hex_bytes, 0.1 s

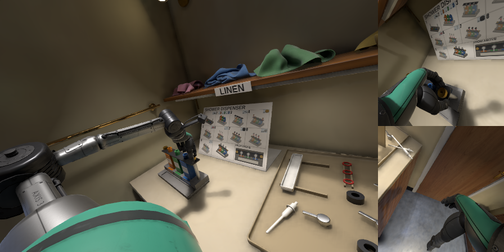R 370 345 -166, 0 100 0, 91 0 41, 96, tips 15 -12 123, 21 106 124, 4 106 125, -13 107 122, -28 104 102. L -65 287 543, 1 100 -1, -7 -1 -100, 34, tips 15 -22 124, 23 -71 125, 7 -71 125, -10 -41 65, -22 -40 58. Base. Head 67 9. Camera 438, -8 27 96, 96 27 0

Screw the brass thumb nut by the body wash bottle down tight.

8008008008008008000008008008008008008008008008008008008008008008007FB7FA7FF7FD80A548A44800800800800800800800800800800800800800800800800800800800800
